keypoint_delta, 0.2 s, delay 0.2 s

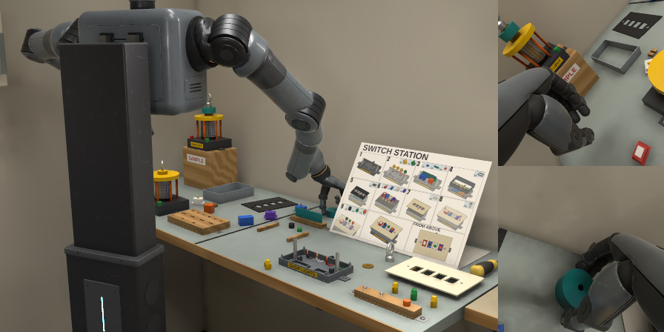R 285 559 1838, 0 100 0, 95 0 32, 59, tips 16 9 124, 27 85 125, 6 84 125, -13 40 66. L -407 362 2088, 1 100 0, -92 1 -40, 17, tips 16 -30 123, 25 -64 125, 6 -63 124, -13 -40 66. Base. Camera 581, 0 21 98, 100 1 0

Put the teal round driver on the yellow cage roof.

R500500500514500504486500495t500507500i500492500m500491500r500501499 L500500500496500498504500502t500500500i500500500m500500501r500500500 B500500500
